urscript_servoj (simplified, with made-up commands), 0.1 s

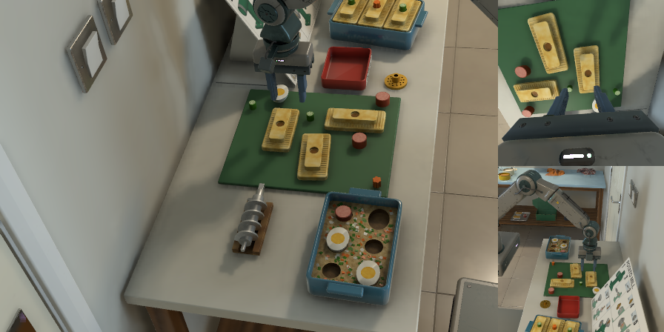R joints 13 42 2 87 -2 52 -103, 627 -112 99, -1 0 -100, 100 6 -1, 49. Torso joints 524. Base. Camera 245 924 1047, 30 -63 -72, -94 -31 -13
servoj([0.2226, 0.7340, 0.0418, 1.5115, -0.0383, 0.9032, -1.7955])
rq_move(141)
set_torso([0.524])
set_base([0.000, 0.000, 0.0000])

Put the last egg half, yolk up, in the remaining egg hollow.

servoj([0.2857, 0.8276, 0.0441, 1.3470, -0.0440, 0.9702, -1.8582])
set_base([0.000, 0.000, -0.0003])
